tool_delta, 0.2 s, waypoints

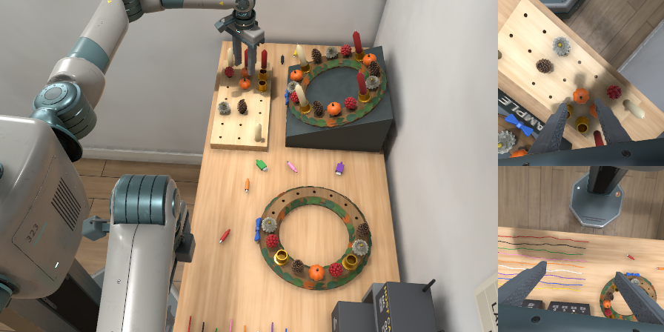R -130 713 261, 0 100 0, 14 0 99, 128. L -19 963 1073, 0 100 0, -70 0 71, 52. Base. Camera 1091, 0 82 57, 100 1 0

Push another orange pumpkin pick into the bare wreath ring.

R500500500500500500500 L500500540 B500500500
